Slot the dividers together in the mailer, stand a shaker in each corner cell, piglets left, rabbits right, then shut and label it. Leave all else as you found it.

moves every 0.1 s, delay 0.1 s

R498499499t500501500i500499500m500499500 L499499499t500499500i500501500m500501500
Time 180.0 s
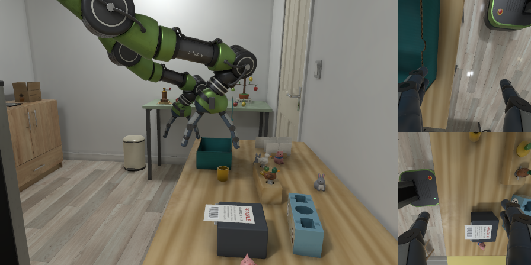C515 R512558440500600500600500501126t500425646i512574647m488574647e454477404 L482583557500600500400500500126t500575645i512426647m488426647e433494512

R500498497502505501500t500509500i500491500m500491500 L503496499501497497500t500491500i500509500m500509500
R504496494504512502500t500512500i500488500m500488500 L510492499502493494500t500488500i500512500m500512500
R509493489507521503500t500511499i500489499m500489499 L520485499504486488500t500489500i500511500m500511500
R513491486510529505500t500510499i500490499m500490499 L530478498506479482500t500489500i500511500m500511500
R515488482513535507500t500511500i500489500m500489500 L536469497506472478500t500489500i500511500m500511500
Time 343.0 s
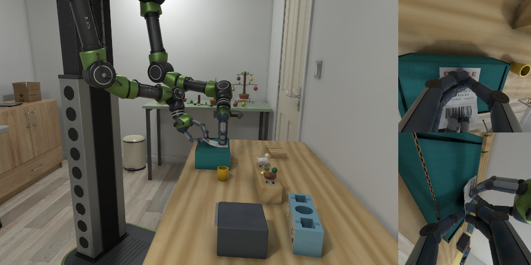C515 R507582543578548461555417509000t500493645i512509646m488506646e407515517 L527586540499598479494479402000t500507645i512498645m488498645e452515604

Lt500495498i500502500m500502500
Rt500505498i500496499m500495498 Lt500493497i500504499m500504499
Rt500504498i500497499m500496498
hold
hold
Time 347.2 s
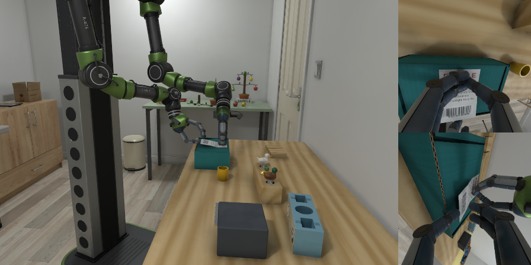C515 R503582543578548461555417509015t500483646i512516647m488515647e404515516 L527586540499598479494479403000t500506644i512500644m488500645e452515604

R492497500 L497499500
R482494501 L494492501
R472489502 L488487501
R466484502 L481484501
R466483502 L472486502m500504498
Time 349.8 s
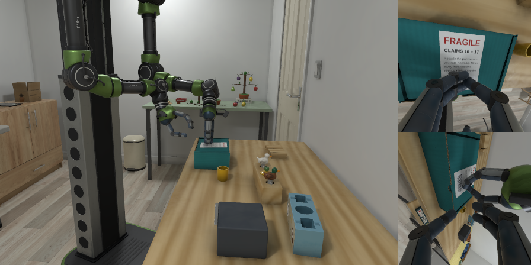C515 R489573540578548461556417509031t500475646i512523647m488523647e392516506 L512583541499598479494479402000t500506644i512498645m488498645e439516610

R494463452500500500500 L483457537499501501500t500518501i500480501m500480501
R494464453 L479455547
R495467457 L478454551
R496474466 L478455551
R497481475 L479458548501500500500
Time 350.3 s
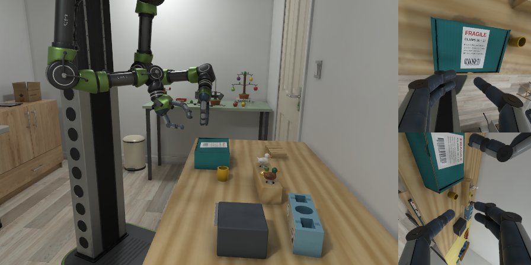C515 R487558521578549462556418509035t500473646i512526647m488525647e380514499 L506565556498597478493478403033t500526645i512476646m488475647e427515614

R498488486 L483466539
L487474528502499500500
L492485516
hold
R500500500
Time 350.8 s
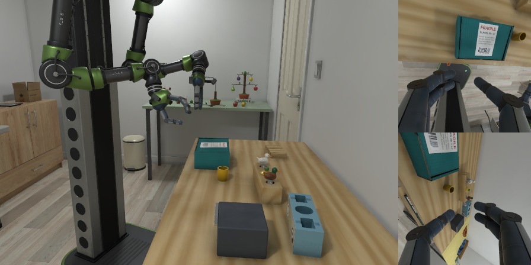C515 R487553514578549461556417509035t500473646i512526647m488525647e376514499 L499551571499598479494479402034t500526645i512475646m488475647e416513612

hold
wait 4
R499500501 L500500501
hold
hold
hold
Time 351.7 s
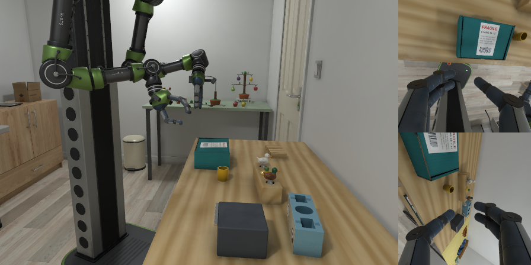C515 R487553514578549461556417509035t500473646i512526647m488525647e376514498 L499551572498598479494479402034t500526645i512475646m488475647e416513612

hold
hold
hold
hold
hold
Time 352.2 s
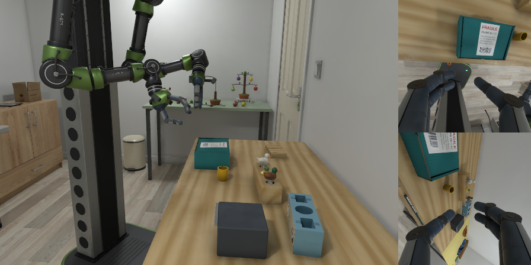C515 R487553514578549461556417509035t500473646i512526647m488525647e376514498 L499551572498598479494479402034t500526645i512475646m488475647e416513612

hold
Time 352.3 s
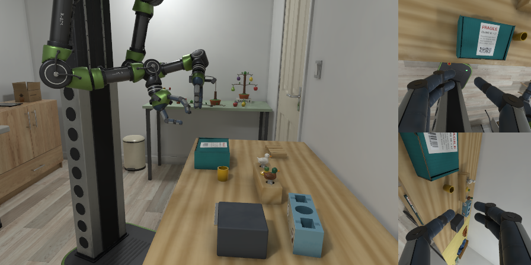C515 R487553514578549461556417509035t500473646i512526647m488525647e376514498 L499551572498598479494479402034t500526645i512475646m488475647e416513612

hold
hold
hold
hold
hold
hold
hold
hold
R499499500
done
